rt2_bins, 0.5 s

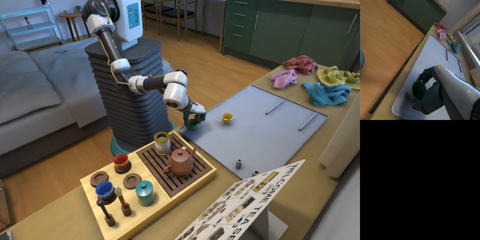R 561 -260 40, 0 0 -100, 36 93 0, 42, tips 15 18 124, 24 76 125, 6 75 125, -10 40 64, -21 39 58. Base. Camera 868 -886 631, -40 66 -63, 87 49 -4

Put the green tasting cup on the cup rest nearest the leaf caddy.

0 125 102 189 128 128 109 182 128 129 128 127 126 128 128 125 128 128 128 125 128 128 125 128 128 128
